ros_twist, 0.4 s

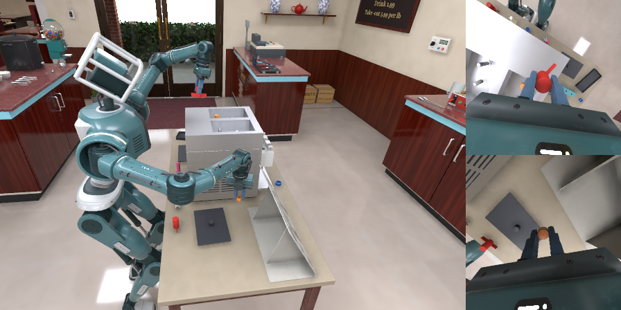R 543 -173 185, 2 6 -100, 94 -35 0, 20. L 384 291 512, -20 -7 -98, -31 95 0, 27. Base. Camera 374 -1060 944, 13 85 -52, 99 -13 3

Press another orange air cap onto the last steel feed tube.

right_twist: {linear: {x: -0.013, y: 0.107, z: 0.251}, angular: {x: -0.01, y: -0.01, z: -0.86}}
right_gripper: {position: 0.000}
left_twist: {linear: {x: 0.000, y: 0.000, z: 0.000}, angular: {x: 0.00, y: 0.00, z: 0.00}}
left_gripper: {position: 0.000}
cmd_vel: {linear: {x: 0.000, y: 0.000}, angular: {z: 0.000}}
